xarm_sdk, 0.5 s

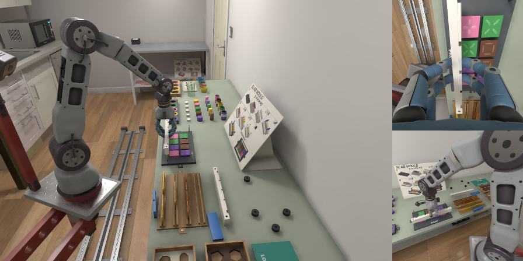R 685 -223 92, 1 0 -100, 43 -90 1, 12, tips 18 -14 145, 18 13 146, -18 14 145, -18 -14 145. Base. Camera -228 -739 708, 80 32 -50, 36 -93 -1
arm.set_servo_cartesian([684.5, -223.3, 92.5, 179.6, -0.2, 25.6])
arm.set_gripper_position(78)
arm.move_thumb(18.3, -14.5, 145.2)
arm.move_index(18.4, 13.2, 145.6)
arm.move_middle(-18.4, 13.7, 145.1)
arm.move_ring(-18.4, -13.9, 145.2)
base.move(0.0, 0.0, 0.0)

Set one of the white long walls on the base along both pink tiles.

arm.set_servo_cartesian([684.3, -223.3, 77.2, 179.5, -0.2, 25.4])
arm.set_gripper_position(1)
arm.move_thumb(18.3, 6.7, 134.5)
arm.move_index(18.4, -17.7, 127.8)
arm.move_middle(-18.4, -16.0, 128.3)
arm.move_ring(-18.4, 16.4, 127.7)
base.move(0.1, 0.1, 0.0)
